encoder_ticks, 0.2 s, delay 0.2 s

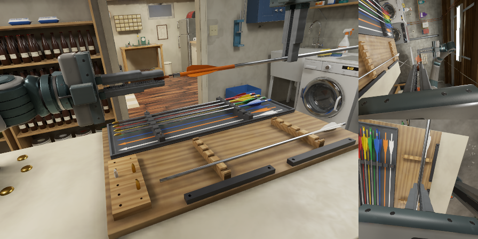R joints 137 62 -117 109 -66 98 146, 502 -399 283, 0 0 -100, -98 21 0, 8. L joints 77 36 -76 97 -17 45 9, 577 -53 280, -22 -98 0, 0 0 100, 7. Torso joints 712. Base. Camera 202 128 373, 78 -47 -42, -54 -84 -7
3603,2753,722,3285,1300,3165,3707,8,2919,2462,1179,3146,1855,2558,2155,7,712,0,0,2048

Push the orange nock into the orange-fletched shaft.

3603,2753,722,3285,1300,3165,3707,0,2922,2441,1173,3153,1847,2529,2161,0,712,0,0,2048
